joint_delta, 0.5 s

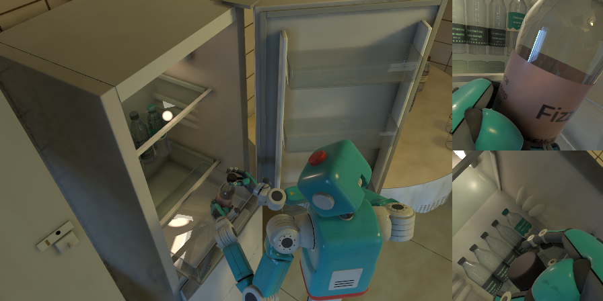R joints 69 -16 -93 80 -40 -43 -155, 291 275 1266, -4 96 28, 100 5 -3, 47, tips 10 3 82, 16 59 83, 4 60 82, -7 26 44, -14 26 39. L joints -25 16 39 127 54 -35 41, 292 302 1137, 79 -45 -41, -57 -79 -23, 46, tips 8 -3 82, 13 -61 84, 2 -57 84, -8 -59 81, -19 -61 72. Torso joints 554. Camera -506 291 2143, 73 -1 -69, -8 -99 -7

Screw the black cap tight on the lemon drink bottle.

R502524509483419594580501t500500500i500500500m500500500r500500500l500500499 L471751512319967361220485t504454484i500515501m501516496r501510499l501504501
